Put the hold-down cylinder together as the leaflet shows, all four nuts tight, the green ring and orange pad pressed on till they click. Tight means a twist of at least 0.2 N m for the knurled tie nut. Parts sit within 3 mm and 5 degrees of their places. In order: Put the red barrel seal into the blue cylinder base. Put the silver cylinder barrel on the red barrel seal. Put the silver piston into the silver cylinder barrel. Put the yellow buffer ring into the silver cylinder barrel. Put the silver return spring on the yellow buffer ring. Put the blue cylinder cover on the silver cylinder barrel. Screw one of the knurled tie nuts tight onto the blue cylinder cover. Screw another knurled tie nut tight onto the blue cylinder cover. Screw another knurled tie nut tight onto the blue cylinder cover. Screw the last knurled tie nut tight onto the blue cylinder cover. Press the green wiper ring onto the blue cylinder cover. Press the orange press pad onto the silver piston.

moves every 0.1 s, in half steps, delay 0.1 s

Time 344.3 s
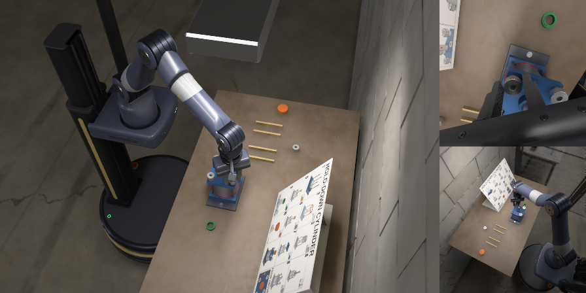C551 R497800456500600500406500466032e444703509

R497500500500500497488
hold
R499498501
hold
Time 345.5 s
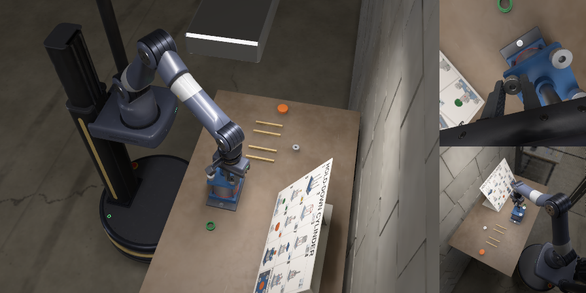C551 R497800456501600501419500558025e444703509

R497498500500608503500
R497498500501606501500
R497498500501606501500
R497498500501608501500
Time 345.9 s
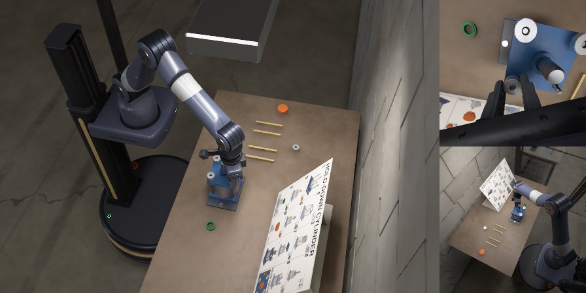C551 R497801456501600500486500599025e444703509

R497498500501606501500
R497498500501606501500
R499498501501606501500
R499498501500606500500
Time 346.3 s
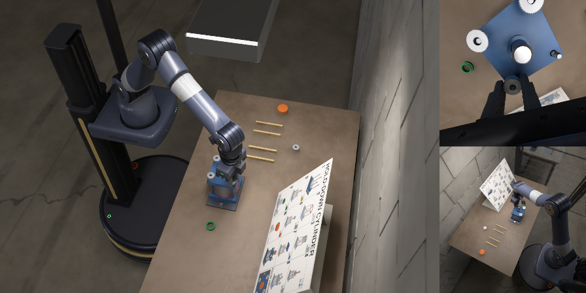C551 R497801456500600500562499579025e444703509

R499496501500606500500
R499496501501606501500
R499496501501608501500
R499496501500606500500
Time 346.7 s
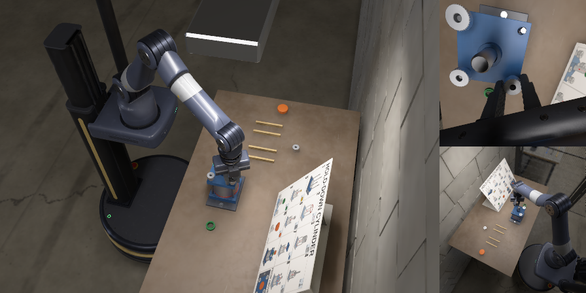C551 R497801456500600501599500511025e444703509

R499496501500608500500
R499496501500606500500
R499496501500606500500
R499496501501606501500
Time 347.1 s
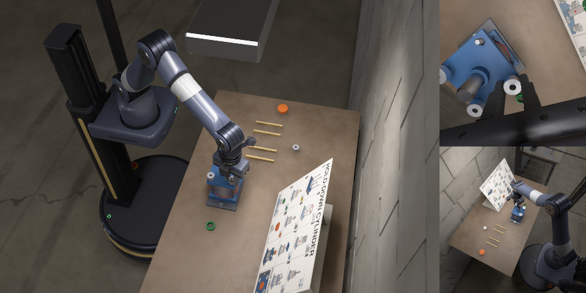C551 R497801456501600500577500436025e444703509

R499496501501606501500
R499496501501606501500
R499496501501606501500
R499496501501606501500
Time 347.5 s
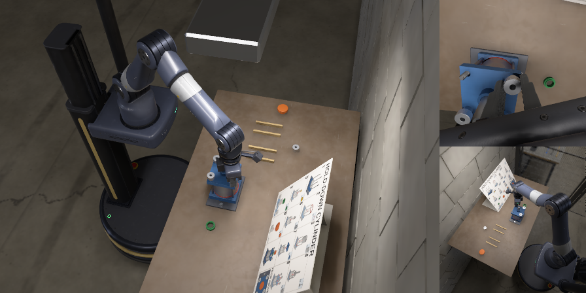C551 R497801456501600501517500401025e444703509

R499496501500590500500
R499496501500550500500
hold
hold
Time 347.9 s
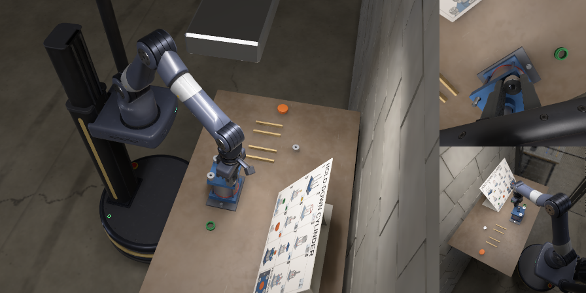C551 R497801456501600501449501414025e444703509

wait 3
R499494501
hold
hold
R499492501500500500510
R499492501500500500507
hold
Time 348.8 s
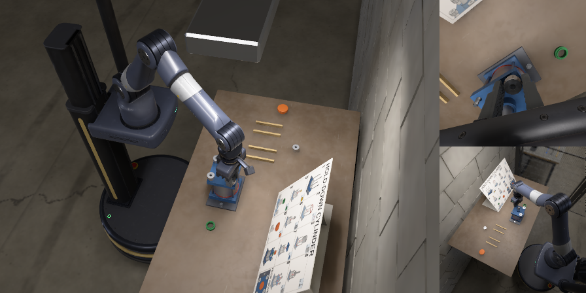C551 R497800456501600500448501414033e444703509

hold
R497502500500484500500
R497500500500442500500
R499500501500408500500
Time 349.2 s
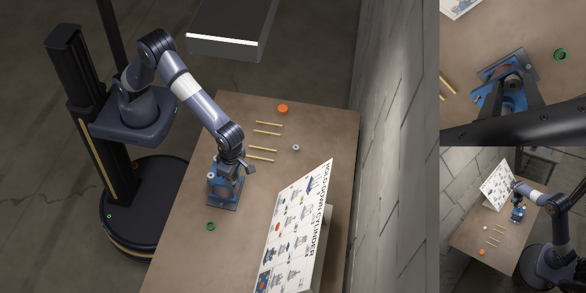C551 R497800456500600500457501410032e444703509

R499500501499394499500
R499498501499394499500
R499498501500396500500
R499498501500394500500
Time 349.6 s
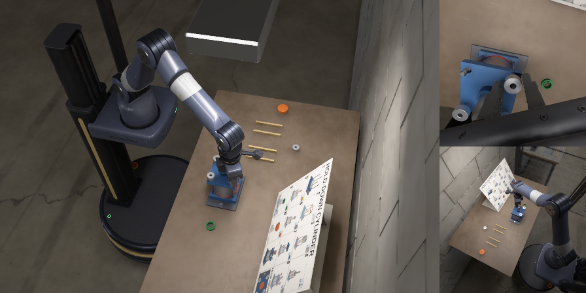C551 R497800456500600500524500403032e444703509

R497500500500394500500
R497498500500392497500
R499498501501394499500
R499498501500394500500
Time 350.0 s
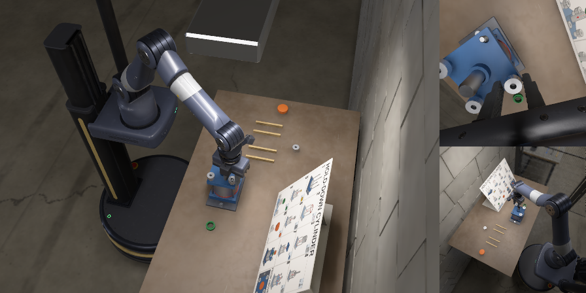C551 R497800456501600501591500458032e444703509

R499500501499392499500
R499500501499396499500
R497498500499394499500
R500498500500392500500
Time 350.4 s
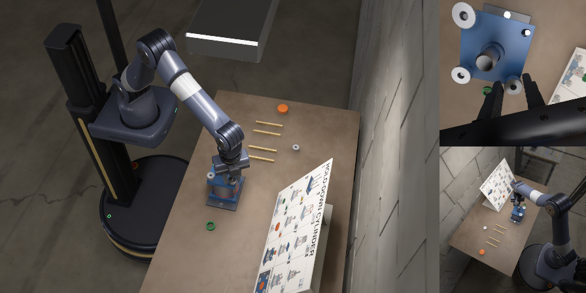C551 R497800456500600500593499536032e444703509

R500498500500392500500
R499500501500394500500
R497498500499394499500
R497498500499394499500
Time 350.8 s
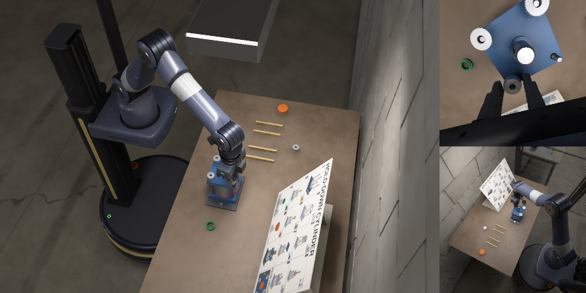C551 R497800456500600501538499592032e444703509

R499498501500394500500
R499500501500392500500
R499500501499394499500
R499498501499394499500
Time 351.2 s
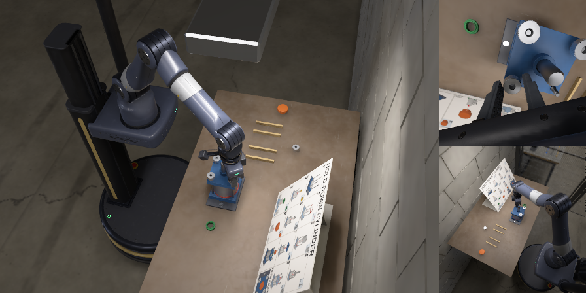C551 R497800456500600501460500592032e444703509

R499498501500394500500
R500498500500394500500
R499500499499392499500
R497498500499394499500
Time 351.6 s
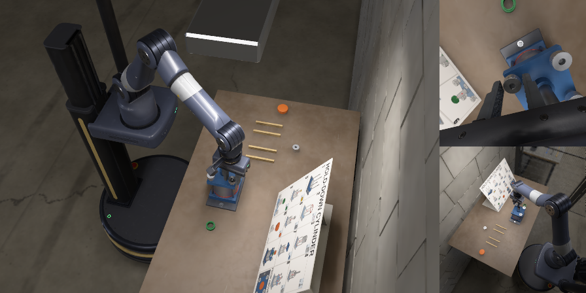C551 R497800456500600500406500535032e444703509

R499498501500394500500
R499498501500412500500
R499500501501452499500
hold
